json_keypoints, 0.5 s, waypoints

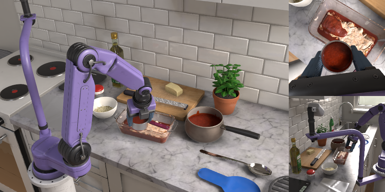R 340 109 115, -3 38 -92, 100 5 -1, 69. Camera 147 -872 869, 18 82 -54, 97 -25 -5
{"arm": {"points": [343.6, 62.9, 225.3, 296.2, 106.9, 114.9, 384.7, 111.0, 114.1]}}

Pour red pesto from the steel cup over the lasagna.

{"arm": {"points": [371.8, 77.3, 226.4, 332.8, 124.2, 115.9, 411.4, 123.0, 115.6]}}
